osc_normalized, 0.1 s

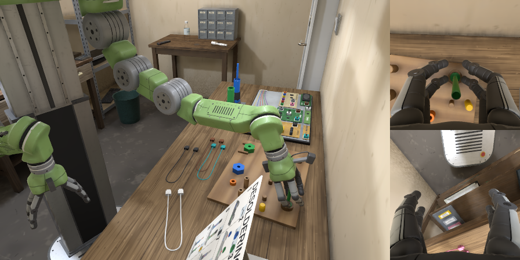R 272 -146 841, 0 0 -100, 9 100 0, 126, tips 18 -74 147, 18 74 147, -18 74 147, -18 -74 147. L 742 354 856, 38 18 -91, 43 -90 0, 25, tips 19 21 146, 18 -21 147, -18 -21 146, -18 20 146. Base. Camera 959 -232 1427, -63 58 -51, 69 72 -3

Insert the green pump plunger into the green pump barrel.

[0.000, 0.000, 0.000, 0.000, 0.000, 0.000, -1.00, 0.000, 0.000, 0.000, 0.000, 0.000, 0.000, 0.000, 0.000, 0.000, 0.000, 0.000, 0.000, 0.000, 0.000, 0.000, 0.000, 0.000, 0.000, 0.75, 0.000, 0.000, 0.000, 0.000, 0.000, 0.000, 0.000, 0.000, 0.000, 0.000, 0.000, 0.000, 0.000, 0.000, 0.000]
